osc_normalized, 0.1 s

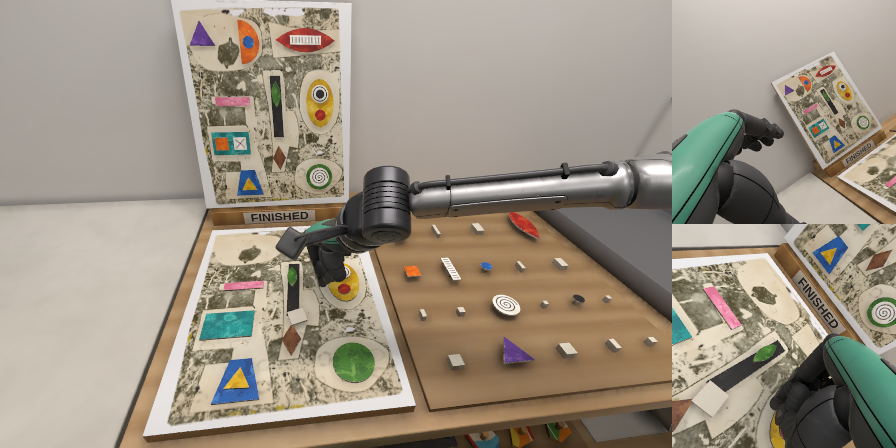R 521 -59 57, 0 0 -100, 93 38 0, 0, tips 21 44 80, 18 46 124, 6 44 74, -10 40 66, -22 38 60. L 355 362 304, 49 -45 -75, -72 26 -64, 96, tips 15 12 123, 21 -106 124, 4 -106 125, -13 -107 122, -28 -104 102. Base. Head -9 26. Camera 165 -14 423, 80 -14 -58, -15 -99 3

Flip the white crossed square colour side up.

[-0.081, 0.059, -0.014, 0.001, -0.001, -0.047, 1.00, 0.000, 0.000, 0.000, 0.000, 0.000, 0.000, 0.000, 0.000, 0.000, 0.000, 0.000, 0.000, 0.000, 0.000, 0.000, 0.000, 0.000, 0.000, 0.000, 0.000, 0.000, -1.00, 0.000, 0.000, 0.000, 0.000, 0.000, 0.000, 0.000, 0.000, 0.000, 0.000, 0.000, 0.000, 0.000, 0.000, 0.000, 0.000, 0.000, 0.000, 0.000, 0.000]
